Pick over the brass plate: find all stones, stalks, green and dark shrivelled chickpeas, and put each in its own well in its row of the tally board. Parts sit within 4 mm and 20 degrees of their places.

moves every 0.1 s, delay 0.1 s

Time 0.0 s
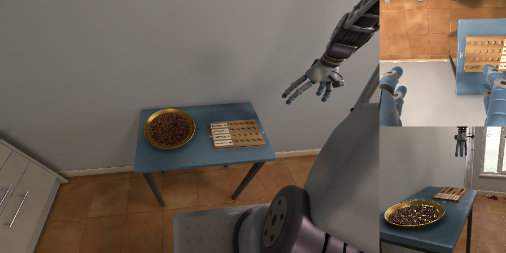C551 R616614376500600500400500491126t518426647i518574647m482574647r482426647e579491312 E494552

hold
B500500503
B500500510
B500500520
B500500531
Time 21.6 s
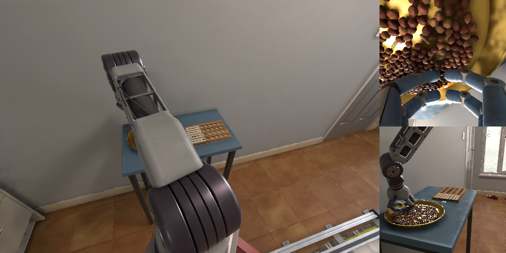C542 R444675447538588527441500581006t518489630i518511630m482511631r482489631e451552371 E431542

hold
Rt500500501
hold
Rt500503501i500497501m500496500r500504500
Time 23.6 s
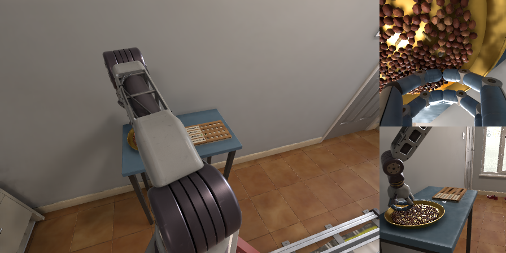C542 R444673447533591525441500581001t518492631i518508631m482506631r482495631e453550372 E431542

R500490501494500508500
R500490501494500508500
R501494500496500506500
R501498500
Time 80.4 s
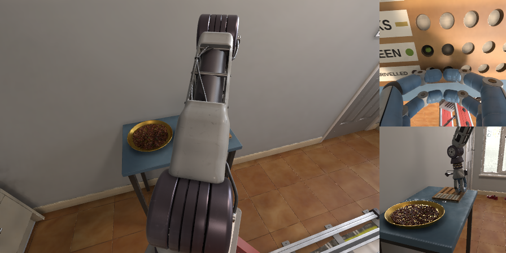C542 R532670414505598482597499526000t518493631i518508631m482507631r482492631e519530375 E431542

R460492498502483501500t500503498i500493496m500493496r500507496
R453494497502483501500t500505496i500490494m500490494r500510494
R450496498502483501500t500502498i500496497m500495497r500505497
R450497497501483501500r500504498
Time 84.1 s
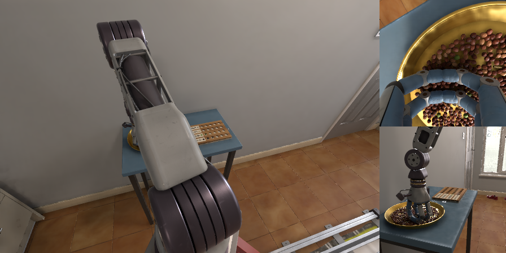C542 R434676411497600501516500599000t518495629i518505629m482505630r482495629e458532367 E431542

Rt500500498i500496496m500496496r500503496
Rt500493501i500506501m500506500r500494501
Ri500507501m500507501r500493501
hold
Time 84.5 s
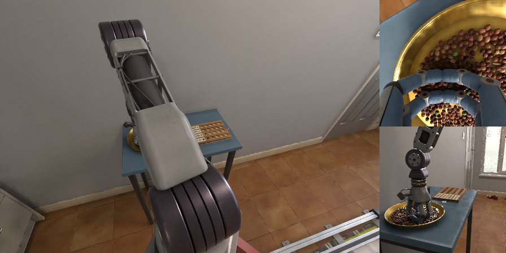C542 R435676412497600501516500599000t518493629i518506629m482506629r482494629e458532367 E431542

Rt500498501
hold
hold
hold
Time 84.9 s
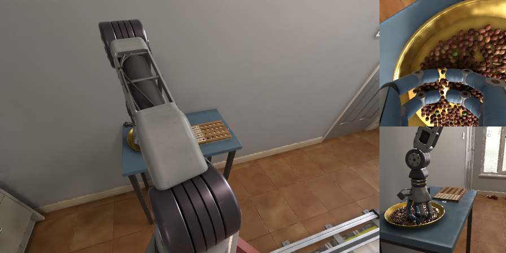C542 R435676412497600501516500599008t518488631i518512630m482512631r482488630e458532367 E431542

hold
hold
hold
hold
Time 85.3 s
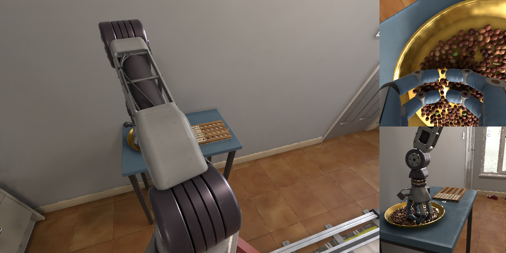C542 R435676412497600501516500599008t518488631i518512630m482512631r482488630e458532367 E431542

hold
R500501500500501496500
R499501501499502492500
R498502501499501493500
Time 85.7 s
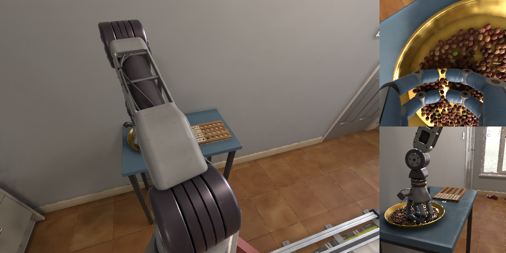C542 R435676412497600501516500599008t518488631i518512630m482512631r482488630e458532367 E431542

R500504500
R501505500
R500504500
R500504500t500499501i500501501
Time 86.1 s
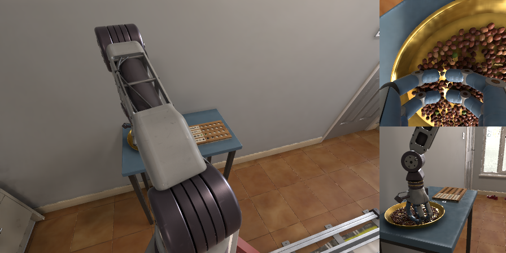C542 R435677412505600500517500598007t518488630i518511630m482512631r482488630e455534367 E431542

hold
Rr500499501
Rt500498502i500502502
hold
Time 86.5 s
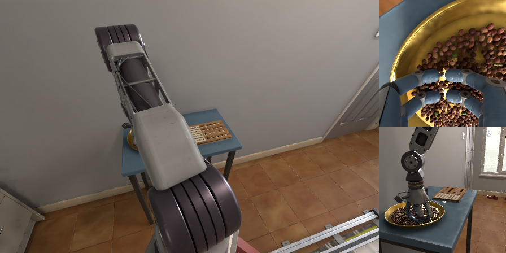C542 R435677412505600500517499598007t518489630i518511630m482512631r482488630e455535367 E431542

hold
Rt500498502m500501500r500498501
Ri500503502
Rt500497502
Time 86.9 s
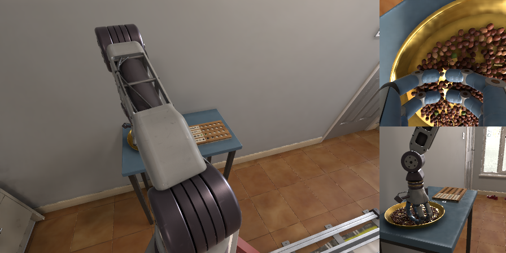C542 R435677412505600500517499598007t518489630i518511630m482512631r482488630e455534367 E431542

hold
Rt500497502
Rt500497503
hold
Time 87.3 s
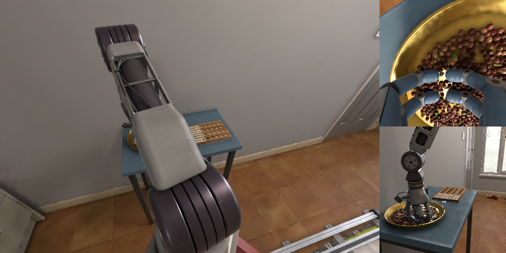C542 R435677412505600500517499598008t518488630i518512630m482512630r482487631e455534367 E431542

Ri500503502
Rr500500501
hold
hold
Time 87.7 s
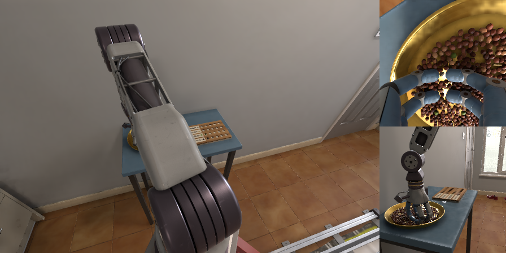C542 R435677413505600500517499598009t518488630i518512630m482512630r482487631e455534367 E431542

Ri500502502
Rm500500501
Rt500497503
hold
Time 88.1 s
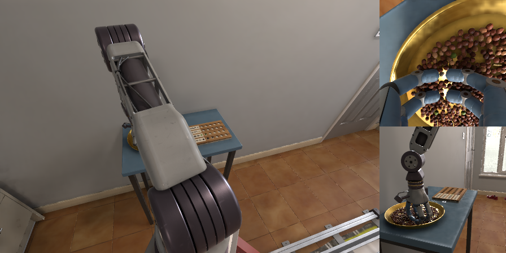C542 R435677413505600500517499598009t518488630i518512631m482512630r482488631e455534367 E431542

Rr500499500
Ri500502502r500500499
hold
hold
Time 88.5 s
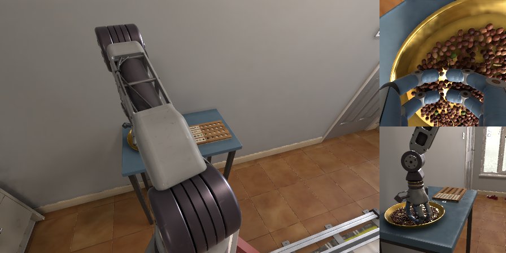C542 R435677413505600500517499598009t518488631i518512631m482512631r482488630e455534367 E431542

Rr500500501
hold
Rr500499501
hold
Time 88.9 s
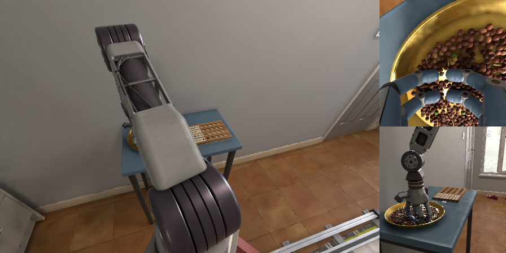C542 R435677413505600500517499598009t518488631i518512631m482512631r482488630e455534367 E431542

Rm500500499r500499501
hold
hold
hold
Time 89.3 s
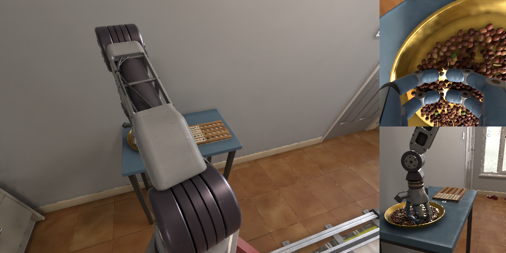C542 R435677413505600500517499598009t518488631i518512631m482512630r482488631e455534367 E431542

R501503498m500501501
Rt500500502i500499501m500499501r500502500
Rt500505500i500495500m500496501r500505500
R500503499r500505500
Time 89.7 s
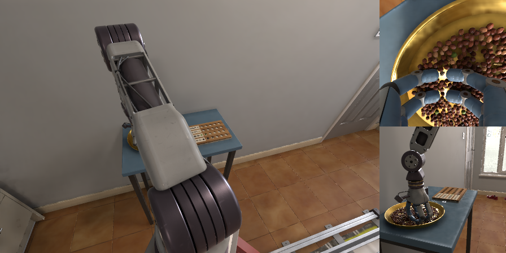C542 R435677412505600500517499598009t518488631i518513631m482512630r482488631e455534367 E431542

Rt500504500i500495500m500495500r500505500
Rt500501500i500498500m500495500r500505500
Rt500499500i500500499m500495500r500505500
Rm500495500r500505500
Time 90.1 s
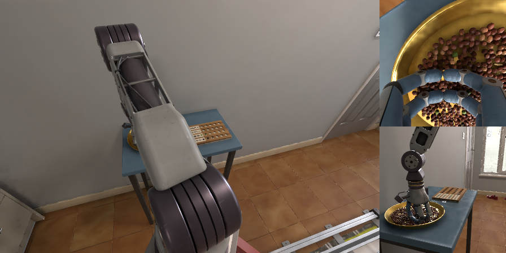C542 R435677412505600500517499598001t518492631i518509631m482507631r482494631e455534367 E431542

Rm500494499r500505500
Rt500501499i500497499m500496497r500503498
Rt500502499m500495496r500504497
Ri500497499
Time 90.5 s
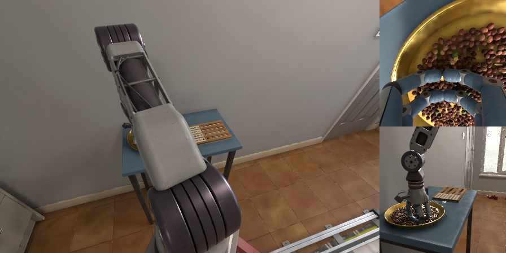C542 R435677412505600500517499598001t518491630i518508630m482506632r482495632e455534367 E431542

hold
hold
hold
hold
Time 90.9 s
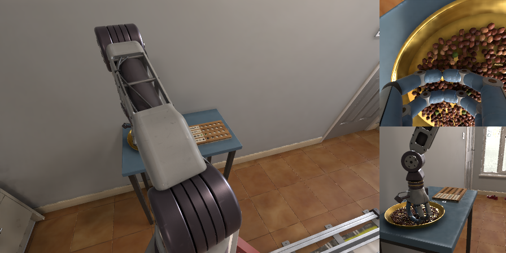C542 R435677412505600500517499598001t518492630i518508630m482506631r482495631e455534367 E431542

hold
hold
hold
hold
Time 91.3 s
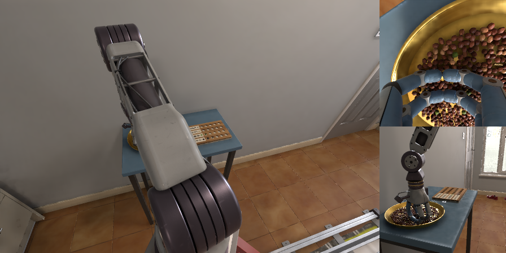C542 R435677412505600500517499598001t518492630i518508630m482506631r482495631e455534367 E431542

hold
hold
hold
hold
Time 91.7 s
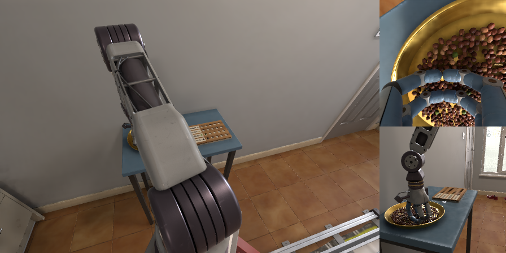C542 R435677412505600500517499598001t518492630i518508630m482506631r482495631e455534367 E431542

hold
hold
hold
hold
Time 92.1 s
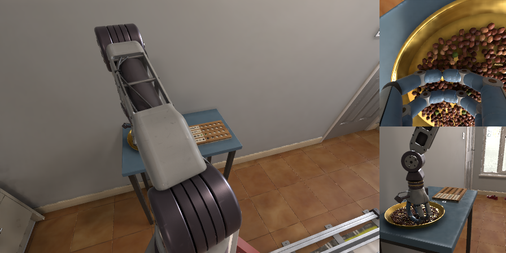C542 R435677412505600500517499598001t518492630i518508630m482506631r482495631e455534367 E431542

hold
hold
hold
hold
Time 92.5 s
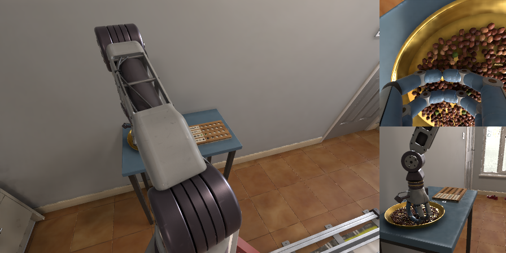C542 R435677412505600500517499598001t518492630i518508630m482506631r482495631e455534367 E431542

hold
hold
hold
hold
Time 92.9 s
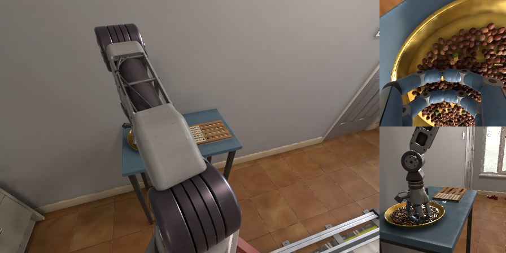C542 R435677412505600500517499598001t518492630i518508630m482506631r482495631e455534367 E431542

hold
hold
hold
R500501500
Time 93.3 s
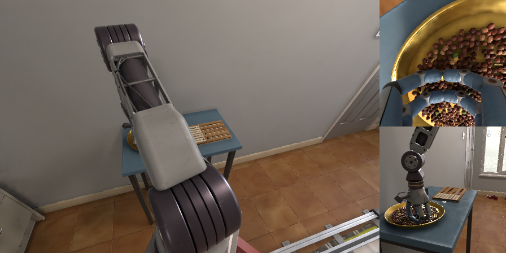C542 R435677412505600500517499598001t518492630i518508630m482506631r482495631e455534367 E431542

R500499499
R500497499
R500496500
R500493500
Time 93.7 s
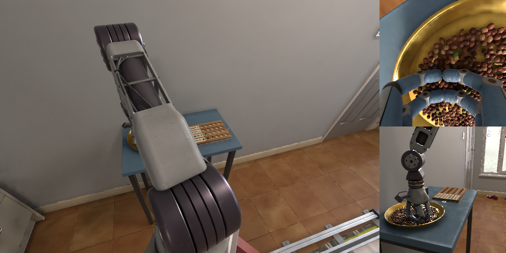C542 R435676412505600500517499598000t518492630i518508630m482506631r482495631e455533367 E431542

R500491500
R500489500
R500489500
R500493500
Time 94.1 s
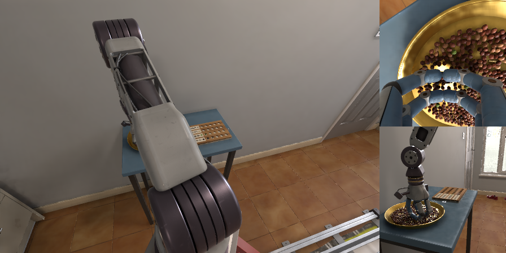C542 R435673412505600500517499598000t518492630i518508630m482506631r482495631e456531366 E431542

hold
hold
hold
hold
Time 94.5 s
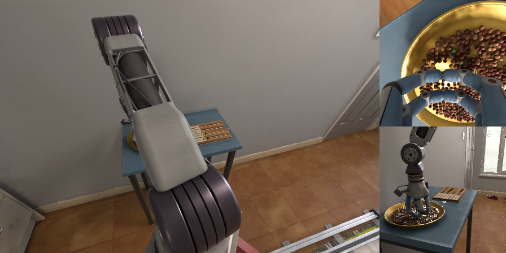C542 R435671412505600500517500598000t518492630i518508630m482506631r482495631e456529365 E431542

R507497502500503500500
R516494504500507500500
R526493507500512500500
R532495509500517500500
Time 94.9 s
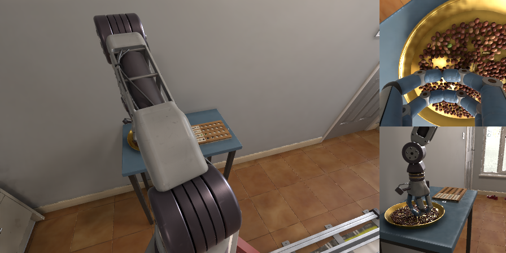C542 R439669413505600499522499597000t518492630i518508630m482506631r482495631e459528366 E431542

R540495512500519500500
R544496513500518500500
R545496514500518500500
R545497514500518500500
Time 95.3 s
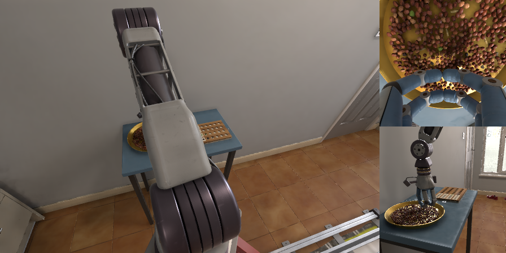C542 R453667417505600498544500590000t518492630i518508630m482506631r482495631e470526369 E431542

R545498514500519499500
R545499514500519499500
R545500514500518500500
R545501514500518500500
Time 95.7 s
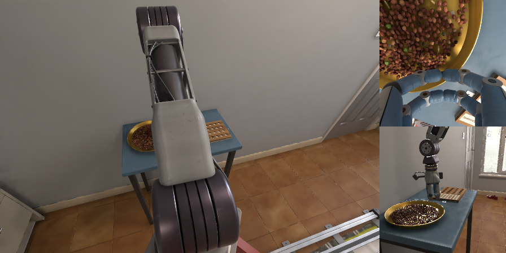C542 R475666423504600497570500571000t518492630i518508630m482506631r482495631e483525373 E431542

R544501515500518500500
R544501515501518499500
R545503515501519499500
R544504515500519500500
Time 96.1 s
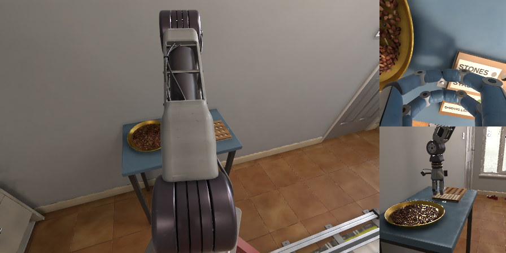C542 R492666429503600496585500552000t518492630i518508630m482506631r482495631e496528375 E431542

R543506515500518500500
R539507514500517500500
R532509511500515500500
R524509508501512500500
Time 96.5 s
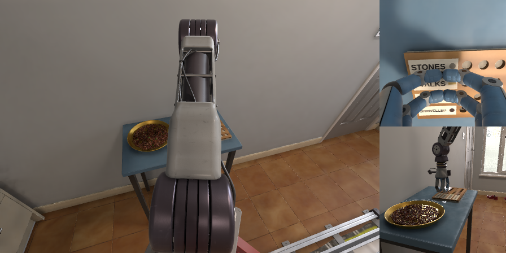C542 R513669436501600495597500523000t518492630i518508630m482506631r482495631e508534378 E431542

R514508505500508499500
R507506503500504499500
hold
hold
